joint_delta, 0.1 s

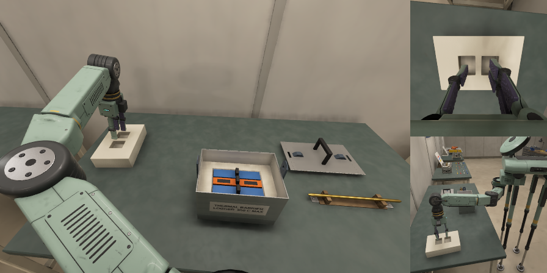R joints -83 103 87 61 90 99 -88, 606 545 98, -6 16 -98, 93 36 0, 44. Torso joints 617. Base. Camera 235 31 516, 71 28 -64, 36 -93 0

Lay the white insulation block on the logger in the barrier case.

R499498501503501498499500 B500500500
